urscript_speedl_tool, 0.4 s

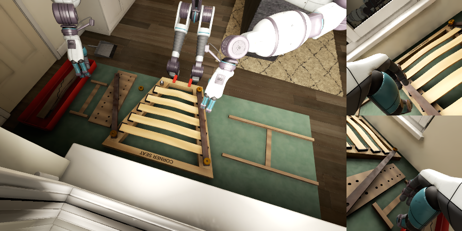R -428 671 628, -1 100 -2, 9 -2 -100, 34, tips 22 31 153, 33 85 154, 9 85 154. L 180 641 423, -1 100 -1, 34 2 94, 36, tips 21 -29 153, 34 -86 154, 9 -86 154. Base. Camera 789, 3 88 48, 100 -3 0

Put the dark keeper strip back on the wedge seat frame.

speedl(in_tool([0.061, -0.013, -0.003, -0.01, -0.01, -0.71]), a=5) # right
rq_move(183) # right
set_thumb([0.000, 0.000, 0.000]) # right
set_index([0.000, 0.000, 0.000]) # right
set_middle([0.000, 0.000, 0.000]) # right
speedl(in_tool([-0.023, 0.041, -0.012, 0.00, -0.01, 0.02]), a=5) # left
rq_move(178) # left
set_thumb([0.000, 0.000, 0.000]) # left
set_index([0.000, 0.000, 0.000]) # left
set_middle([0.000, 0.000, 0.000]) # left
set_base([0.000, 0.000, 0.000])
